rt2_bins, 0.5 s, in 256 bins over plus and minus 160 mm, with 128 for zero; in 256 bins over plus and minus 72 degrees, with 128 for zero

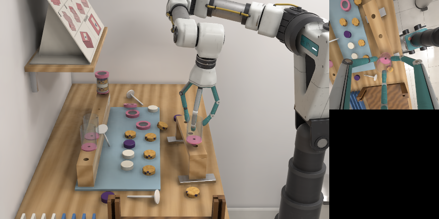R 389 -36 196, 9 -10 -99, -62 77 -13, 46, tips 0 -29 199, 25 15 200, -26 15 199. Base. Camera 684 1235 868, -14 -89 -43, -99 15 1

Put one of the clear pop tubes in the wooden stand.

0 126 125 122 128 129 128 209 128 128 128 128 128 128 128 128 128 128 128 128
